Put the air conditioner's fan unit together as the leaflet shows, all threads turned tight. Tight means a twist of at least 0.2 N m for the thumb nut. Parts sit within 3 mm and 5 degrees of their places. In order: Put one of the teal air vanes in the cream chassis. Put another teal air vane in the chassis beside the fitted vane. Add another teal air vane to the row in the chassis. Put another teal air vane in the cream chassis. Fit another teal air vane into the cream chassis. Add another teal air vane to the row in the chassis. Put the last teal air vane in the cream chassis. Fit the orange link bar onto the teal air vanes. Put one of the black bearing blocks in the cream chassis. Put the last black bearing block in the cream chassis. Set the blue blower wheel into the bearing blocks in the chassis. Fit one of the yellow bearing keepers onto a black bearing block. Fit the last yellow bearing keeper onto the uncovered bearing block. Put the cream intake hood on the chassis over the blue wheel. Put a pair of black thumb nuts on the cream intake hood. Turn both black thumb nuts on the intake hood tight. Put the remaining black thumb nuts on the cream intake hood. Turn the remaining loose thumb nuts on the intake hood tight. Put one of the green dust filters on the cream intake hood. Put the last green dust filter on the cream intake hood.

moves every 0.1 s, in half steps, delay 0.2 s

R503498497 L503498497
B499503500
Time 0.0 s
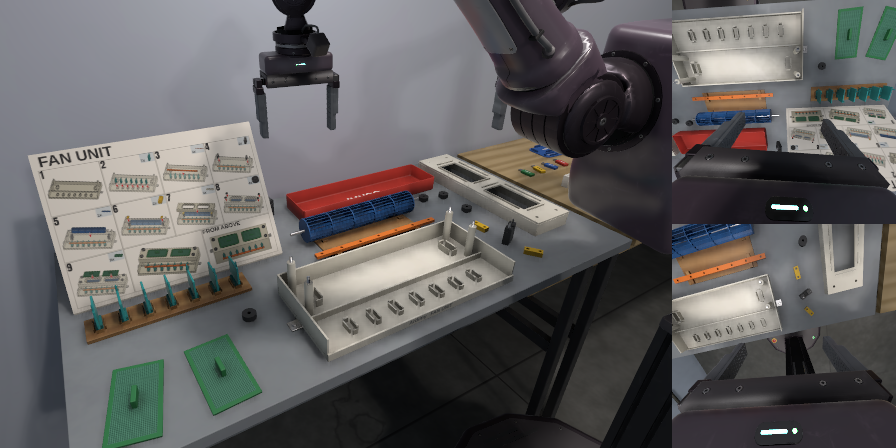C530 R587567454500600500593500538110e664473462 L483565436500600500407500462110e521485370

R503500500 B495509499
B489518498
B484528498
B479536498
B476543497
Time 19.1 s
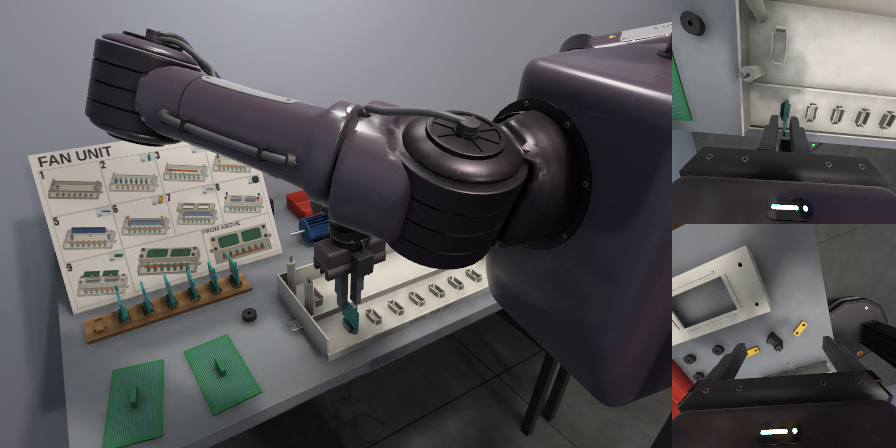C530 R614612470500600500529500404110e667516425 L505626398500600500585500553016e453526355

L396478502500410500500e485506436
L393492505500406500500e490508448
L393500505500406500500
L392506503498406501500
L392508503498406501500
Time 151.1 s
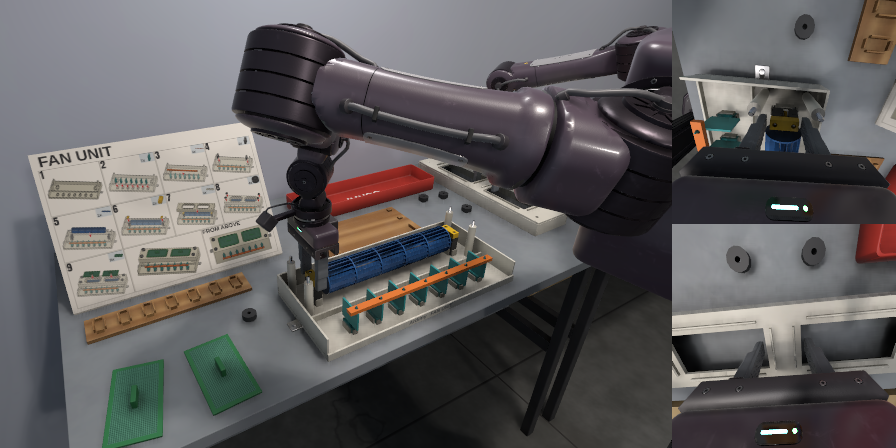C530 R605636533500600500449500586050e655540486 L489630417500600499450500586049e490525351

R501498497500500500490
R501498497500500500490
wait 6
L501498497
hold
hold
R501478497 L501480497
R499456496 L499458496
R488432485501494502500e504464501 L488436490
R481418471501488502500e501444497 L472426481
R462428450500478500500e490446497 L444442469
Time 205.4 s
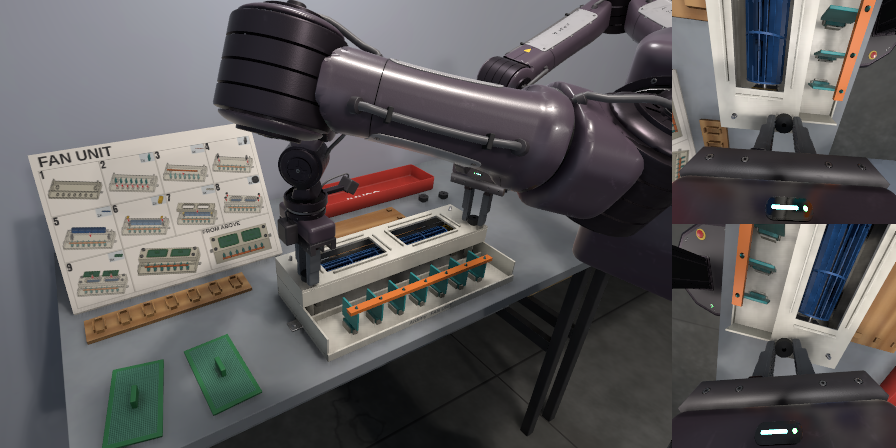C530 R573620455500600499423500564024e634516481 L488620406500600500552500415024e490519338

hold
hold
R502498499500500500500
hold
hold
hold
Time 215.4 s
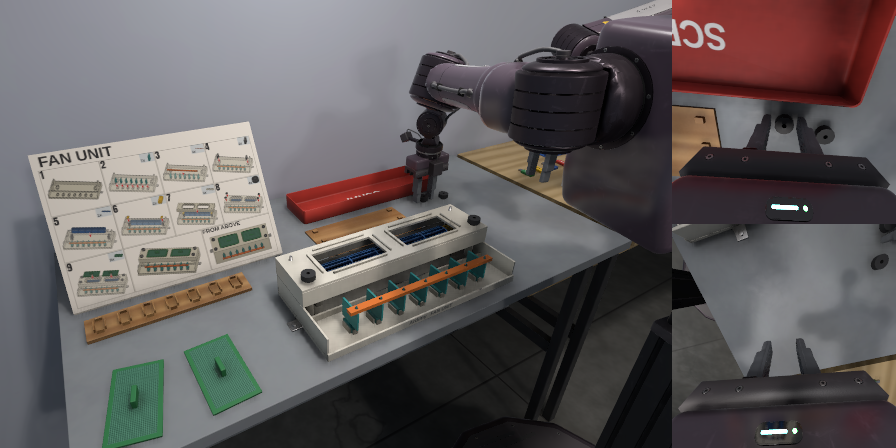C530 R618610490499600500465500594034e687513492 L560643524500600500586500550029e547548455

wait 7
L500498494
hold
hold
L500478494
L500458494
L499452496
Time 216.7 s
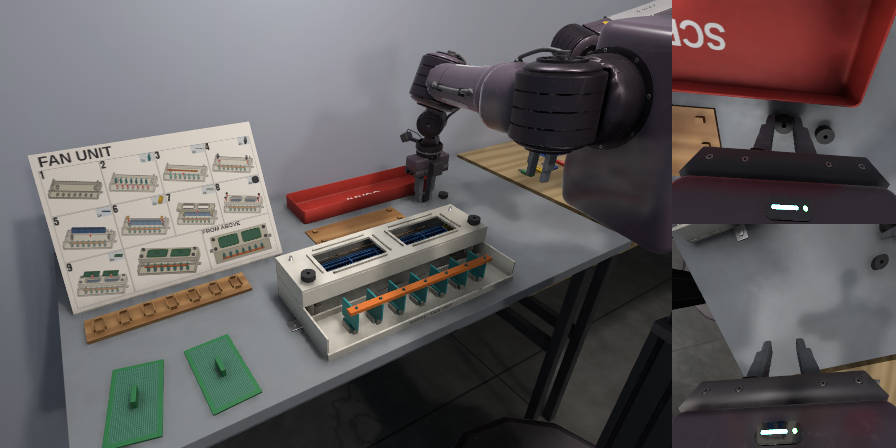C530 R618610490499600500465500594034e687513492 L560642524500600499586500550024e547548455

L500458494
L500474494
L499490496
hold
hold
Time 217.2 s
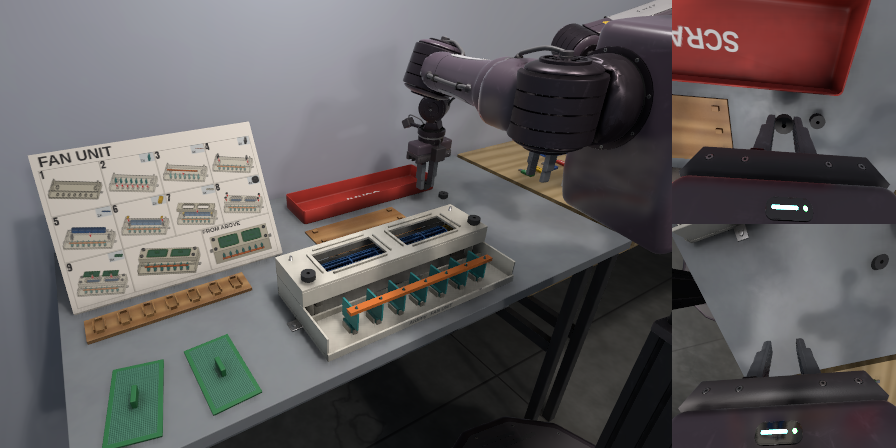C530 R618610490499600500465500594034e687513492 L560633523500600500586500550024e544542455

B500500501
B498502509
B496505525
B493509542
L494498492502500499500 B491512555
B489513562
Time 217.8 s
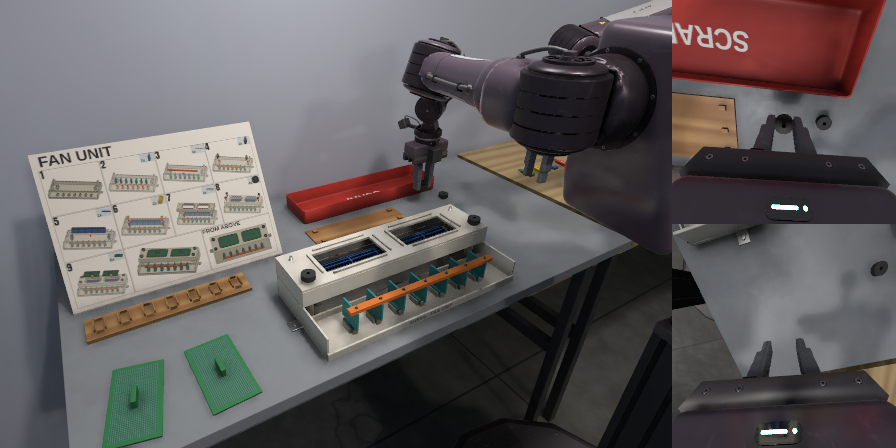C530 R615610489499600499462500592034e683513493 L556633521499600499585501553024e541542451

B489513565
B490513561
B491511552
B493508539
B496504523
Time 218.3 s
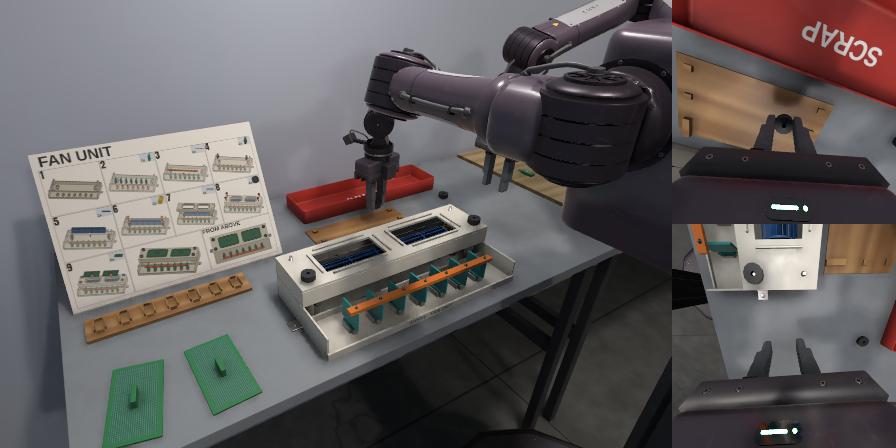C530 R586610475500600500441500581034e652513495 L522632492500600500570500571024e524542421

hold
hold
hold
hold
hold
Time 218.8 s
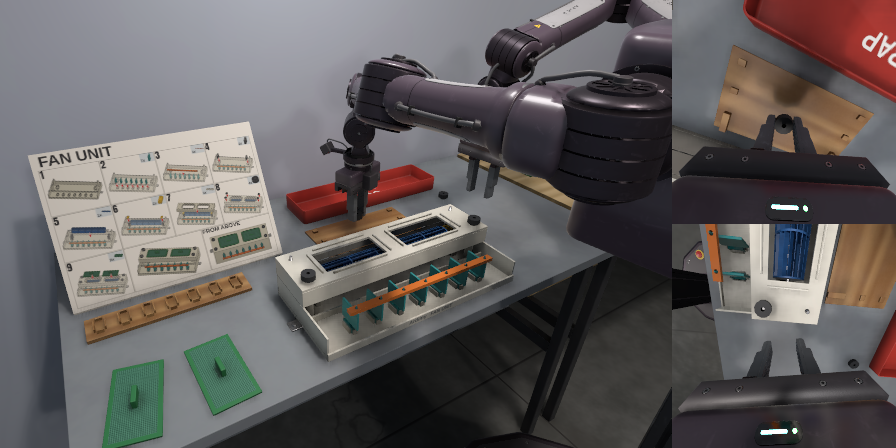C530 R578610469500600500435500576034e642513495 L513633481500600500565500576024e520542411

hold
hold
L501498497
hold
hold
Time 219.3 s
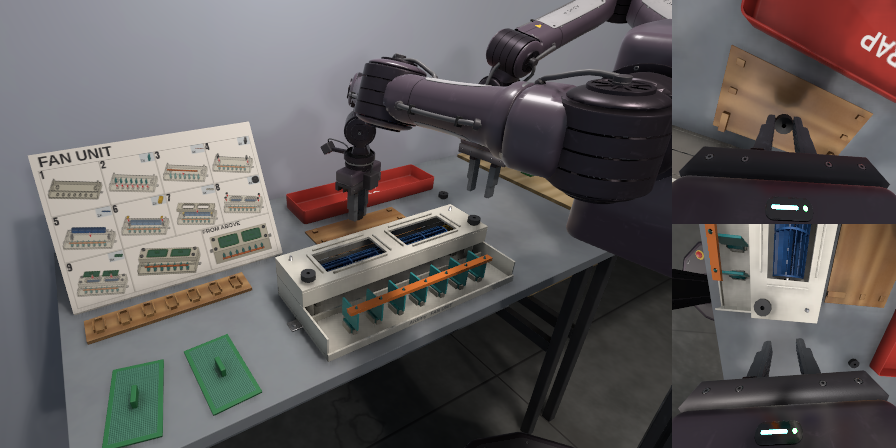C530 R579610469500600500435500576034e643513495 L513633481500600500565500576024e520542411

R499506515500482500512
R498514535500460500500
R497524561500438500500
R495532579500418500500e498502501
R495536589501408502500e493498498
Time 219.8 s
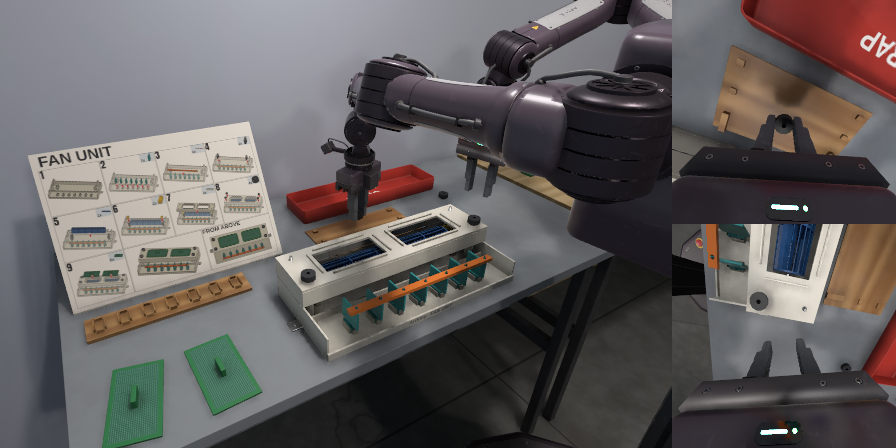C530 R578612473500600499425500566034e643513495 L513633481500600500565500576024e520542411

R493536590503404501500
R494536588503404501500
R494534586501406502500
R494534588501408502500e479532506
R496534585502408499500e480548510
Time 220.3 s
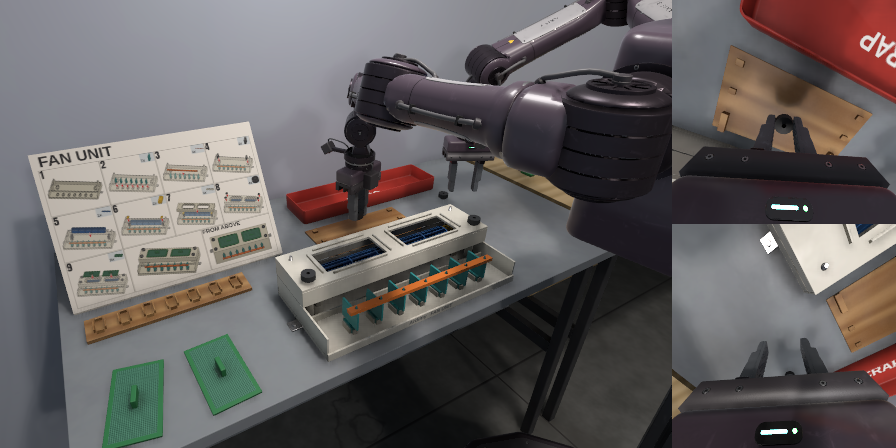C530 R577622497500600499401500487046e641514495 L513633482500600500565500576024e520542411

R496534585502408499500e473554508
R495534583503410501500e472558506
R496530563501430502500e475550503
R498522539500454500500e474540499
R499510520502474499500
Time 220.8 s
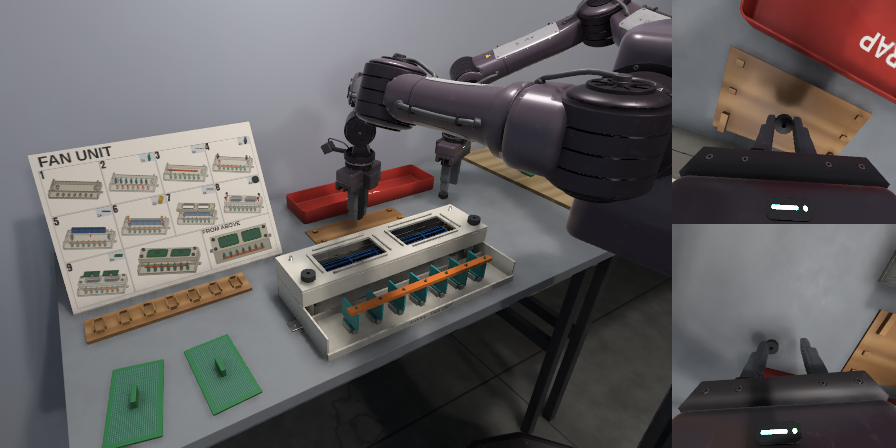C530 R575632522500600500446500416046e636526497 L513633482500600500565500576024e520542411

hold
R500498496
hold
hold
hold
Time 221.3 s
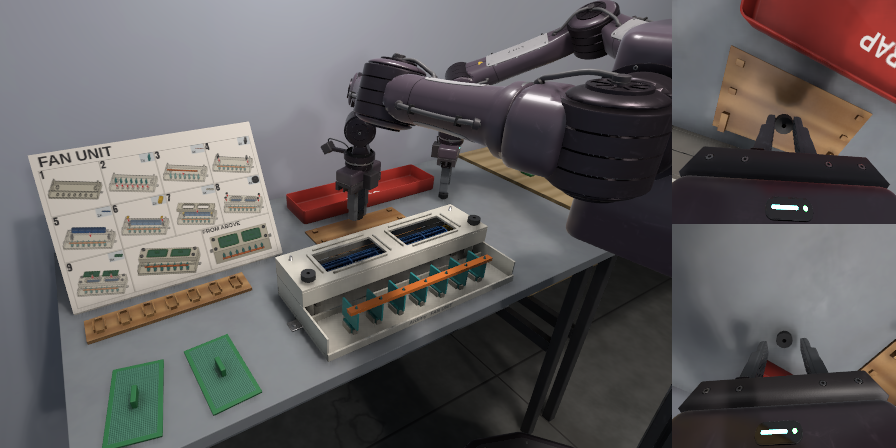C530 R575635528500600500466500406046e634530497 L513632482500600500565500576024e520542411

hold
R500498494
hold
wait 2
R500512500e494522502 L500498496
R498526501501500502500e492534501
